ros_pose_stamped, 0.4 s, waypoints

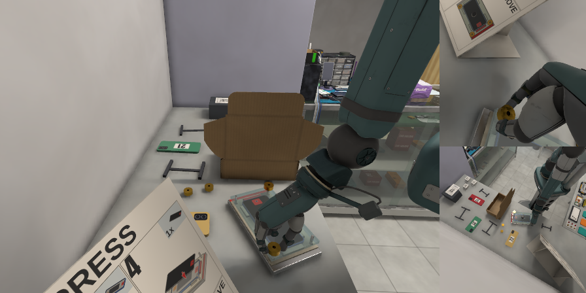R 260 380 53, 0 0 -100, 50 87 0, 10, tips 15 29 124, 16 64 125, 6 44 70. Base. Camera 78 664 452, 68 -55 -49, -62 -78 1
pose: {position: {x: 0.2601, y: 0.3805, z: 0.0530}, orientation: {x: -0.257, y: -0.966, z: -0.001, w: 0.000}}
gripper: {position: 0.0097}
thumb: {thumb_x: 0.0147, thumb_y: 0.0293, thumb_z: 0.1243}
index: {index_x: 0.0157, index_y: 0.0641, index_z: 0.1254}
middle: {middle_x: 0.0065, middle_y: 0.0439, middle_z: 0.0703}
base: {forward: 0.0000, left: 0.0000, turn_left: 0.000}

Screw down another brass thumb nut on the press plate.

pose: {position: {x: 0.2602, y: 0.3800, z: 0.0533}, orientation: {x: -0.258, y: -0.966, z: -0.001, w: 0.000}}
gripper: {position: 0.0143}
thumb: {thumb_x: 0.0057, thumb_y: 0.0271, thumb_z: 0.1241}
index: {index_x: 0.0244, index_y: 0.0655, index_z: 0.1252}
middle: {middle_x: 0.0065, middle_y: 0.0438, middle_z: 0.0695}
